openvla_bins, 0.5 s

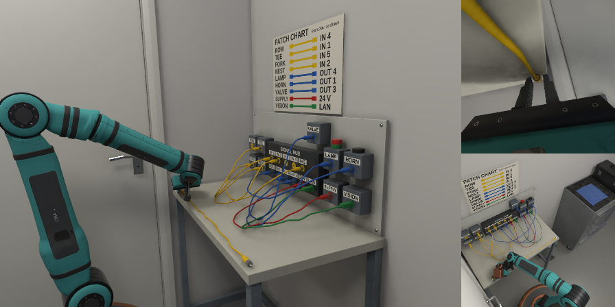R -208 156 1369, -29 45 84, -92 10 -37, 22. Camera 406, -3 -98 -18

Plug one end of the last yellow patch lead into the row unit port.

129 128 128 128 128 128 9
